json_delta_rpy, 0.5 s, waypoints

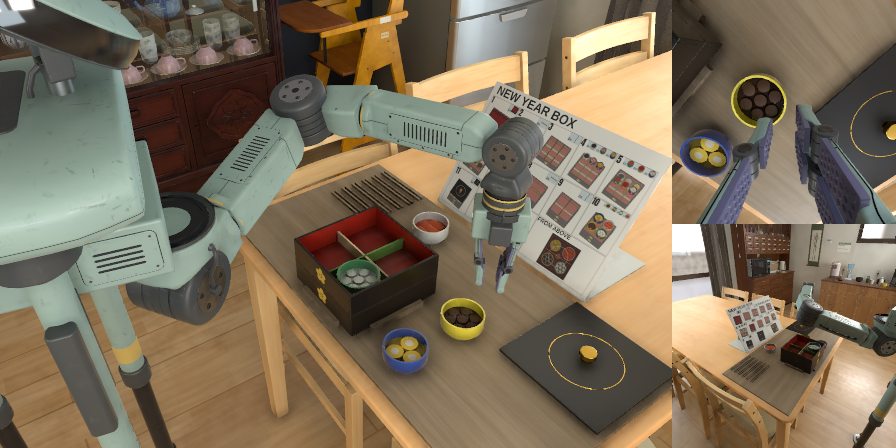R 714 -53 851, 0 0 -100, 85 -52 0, 21. Base. Camera 241 -670 1523, 25 76 -60, 94 -34 -3

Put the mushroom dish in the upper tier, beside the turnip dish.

{"arm": {"position": {"x": 0.3, "y": -1.7, "z": -87.2}, "rotation": {"roll": -0.1, "pitch": -0.1, "yaw": 0.0}}, "base": {"forward": -0.1, "left": 0.0, "turn_left": 0.0}}
